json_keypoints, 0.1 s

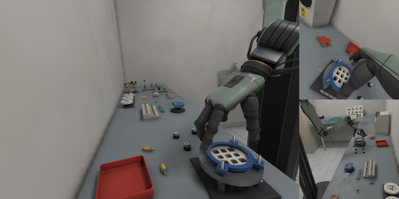R 615 163 116, 0 0 -100, 92 -40 0, 110, tips 20 -13 148, 30 125 149, 7 107 150, -13 48 80. Camera 929 355 317, -44 -86 -25, -88 48 -8
{"arm": {"points": [615.0, 163.0, 235.7, 555.1, 188.4, 115.8, 674.2, 137.0, 115.6], "thumb": [19.6, -12.8, 147.5], "index": [29.8, 124.9, 149.3], "middle": [6.9, 107.2, 149.8], "ring": [-13.4, 48.0, 79.7]}}

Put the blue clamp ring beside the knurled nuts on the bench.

{"arm": {"points": [615.1, 163.0, 235.8, 552.7, 189.5, 115.9, 676.8, 135.9, 115.7], "thumb": [19.9, -12.6, 147.1], "index": [30.1, 125.5, 149.3], "middle": [8.4, 125.4, 150.1], "ring": [-13.4, 48.0, 79.8]}}
